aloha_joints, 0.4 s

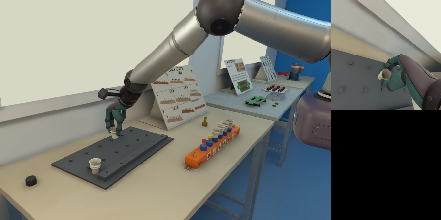R joints -38 77 -45 68 51 19 8, 724 125 72, 0 0 -100, 95 -30 0, 23, tips 14 27 124, 25 64 125, 6 66 125, -10 40 59, -21 40 53. Torso joints 846. Base. Camera 129 728 418, 51 -81 -29, -84 -55 6
[-0.672, 1.352, -0.784, 1.193, 0.885, 0.325, 0.143, 0.24, 0.014, 0.027, 0.124, 0.025, 0.064, 0.125, 0.006, 0.066, 0.125, -0.010, 0.040, 0.059, -0.021, 0.040, 0.053, 0.846, 0.000, 0.000, 0.000]

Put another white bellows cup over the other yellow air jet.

[-0.501, 1.017, -0.434, 1.640, 0.838, -0.017, -0.180, 0.08, 0.017, 0.052, 0.115, 0.022, 0.050, 0.121, 0.006, 0.053, 0.120, -0.010, 0.041, 0.057, -0.021, 0.041, 0.051, 0.846, 0.000, 0.000, 0.000]
